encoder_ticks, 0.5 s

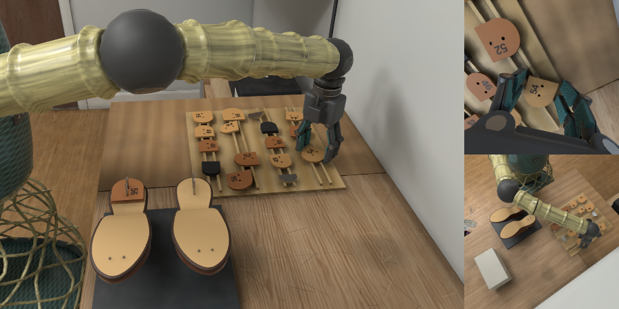R joints 111 11 56 70 -58 -72 -5, 892 31 35, -1 0 -100, 80 -60 0, 65. Torso joints 443. Base. Camera 694 -889 655, -1 82 -58, 100 3 3
3314,2168,2684,2842,1384,1228,1988,65,443,0,0,2048

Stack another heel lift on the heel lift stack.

3314,2168,2684,2841,1384,1229,1988,43,443,0,0,2048
